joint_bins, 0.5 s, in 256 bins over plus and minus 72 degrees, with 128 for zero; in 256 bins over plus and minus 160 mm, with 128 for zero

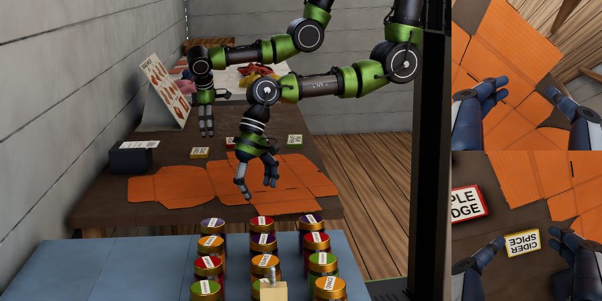R joints 1 22 65 -25 -97 -78, 578 -239 854, -1 25 -97, 27 93 23, 70, tips 0 -44 146, 12 43 147, -12 43 147. L joints 2 6 82 -17 -63 -145, 520 257 827, -16 -9 -98, 82 54 -18, 59, tips 0 39 145, 12 -37 146, -12 -37 146. Torso joints 738. Base. Camera 795 1651 1326, -13 -95 -27, -99 15 -5

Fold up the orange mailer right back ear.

114 110 147 132 164 66 115 128 134 127 128 123 127 128 123 127 128 128 128 128 128 128 120 128 128 128 128 128 128 128 128 128 128 128 128 128
